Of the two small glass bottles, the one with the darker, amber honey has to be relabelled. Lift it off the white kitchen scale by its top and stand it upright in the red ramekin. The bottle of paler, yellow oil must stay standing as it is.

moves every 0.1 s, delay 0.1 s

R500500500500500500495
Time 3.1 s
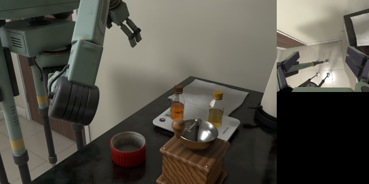C525 R485552480519579559572530437120e463565379

R502499496499502500500
R505498489498505500486
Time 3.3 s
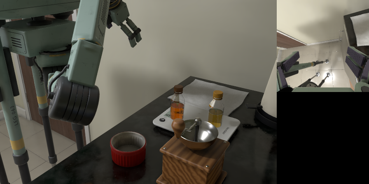C525 R486551480519579558571529436120e462565379

R509496481497509500500
R512495476496512501476
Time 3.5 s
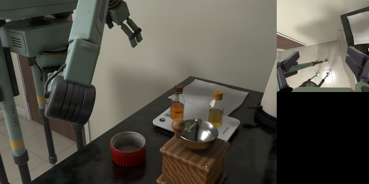C525 R488551476523580555567528431119e459564378

R514495472495515501500
R515495470495516500472
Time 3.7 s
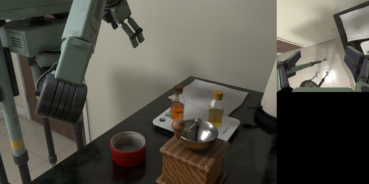C525 R491550469528582549558526423107e454562377

R516495469495516500500
R517496468495516501478
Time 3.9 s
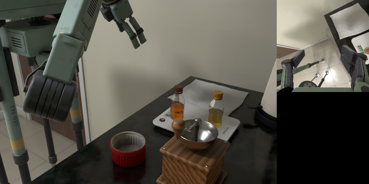C525 R494548462533584543549523416089e449560377

R517498468494516501500e475486500
R517498469494516500486e471484501
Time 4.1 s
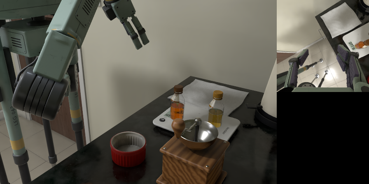C525 R498548455537586535538520410076e444558377

R517499468494517500500e473483503
R518501468494517500487e478486503
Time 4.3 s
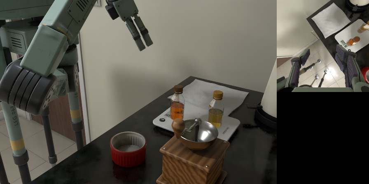C525 R502548448541587526526516405066e438554377

R519503469494517500500
R520505470494516500500
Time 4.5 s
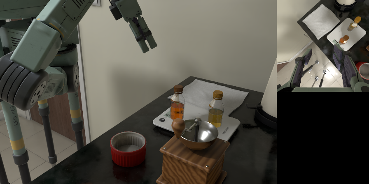C525 R506548441543589517514512402060e434551378

R520509471494516500500
R520513473495516500500
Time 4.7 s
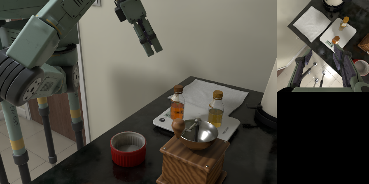C525 R510550435544589508502508400060e432549378

R519516478495515500500
R517518484495514500500
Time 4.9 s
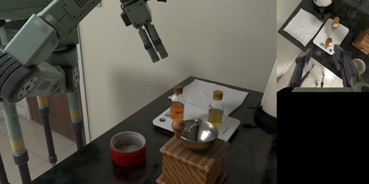C525 R515554429544590500490505401060e431548379

R513516490496511500500
R509514495497509500500
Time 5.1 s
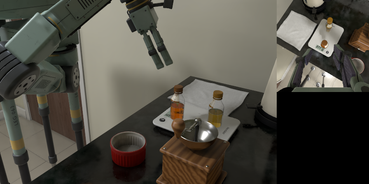C525 R518557427543590493481502402060e431546380

R505510498
R502504500499502499500
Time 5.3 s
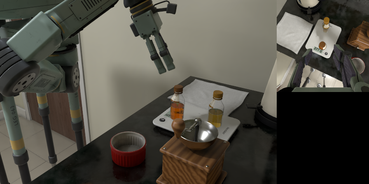C525 R519560426543590490477500403060e431545380

hold
R500499501500500500500
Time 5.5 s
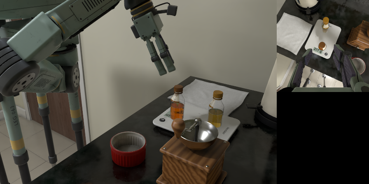C525 R519560426543589489476500403060e431545380

hold
R500500500
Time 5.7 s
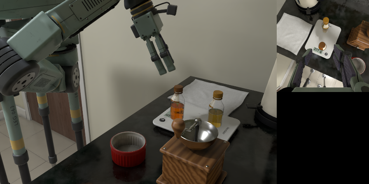C525 R519560427543590489476500403060e431545380

R502505500
R505512500
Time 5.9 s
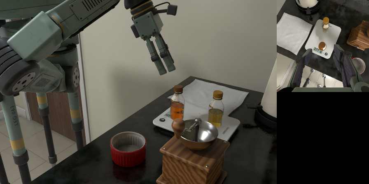C525 R519561426543590489476500403060e431545380

R507518499e505510496
R509521499
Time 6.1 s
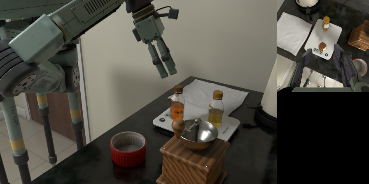C525 R521564426543590489476500403060e432547379

R510522499
R509521499500500500492
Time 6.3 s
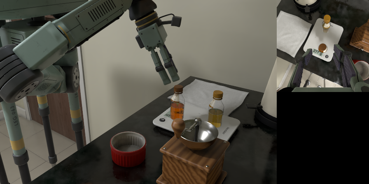C525 R523569426543590490476500403060e433549379

R508519498
R507515498500500500482
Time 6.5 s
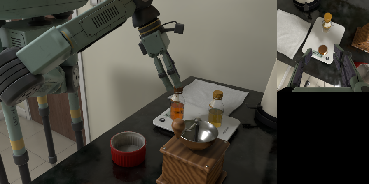C525 R525574426543590489476500403056e434551378

R505511499
R503507500
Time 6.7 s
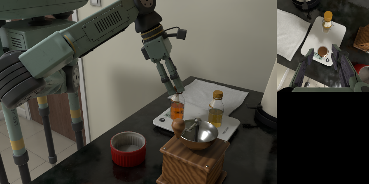C525 R526576425543590490476500403042e434552378

R502503500
hold
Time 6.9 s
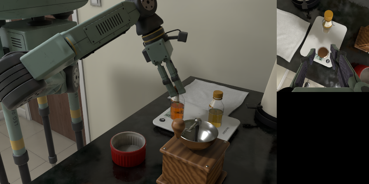C525 R527577425543590490476500403042e435552377

hold
R499500500500500500460
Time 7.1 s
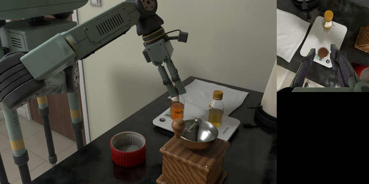C525 R527577425543590490476500403042e435552377

R500500500500500500460
R500500500500500500460
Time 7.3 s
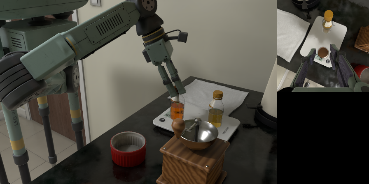C525 R527577425543590490476500403034e435552377

hold
hold
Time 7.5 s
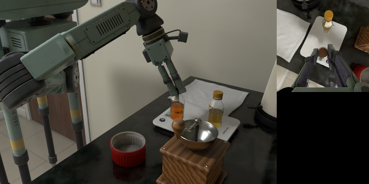C525 R527577425543590490476500403024e435552377

hold
hold
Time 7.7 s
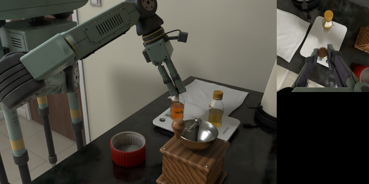C525 R527577425543590490476500403024e435552377

hold
hold
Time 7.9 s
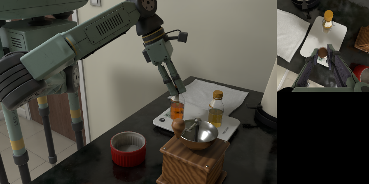C525 R527577425543590490476500403024e435552377

hold
R499492499
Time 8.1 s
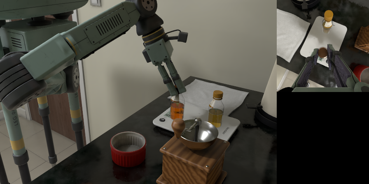C525 R527577425543590490476500403024e435552377

R497484497500501500500
R492475491500506500500
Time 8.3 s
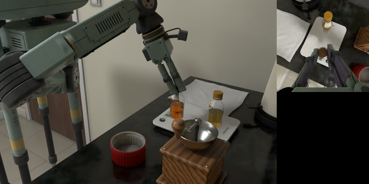C525 R526574425543590489476500403024e434551378

R485470483500512499500
R477471474500516500500
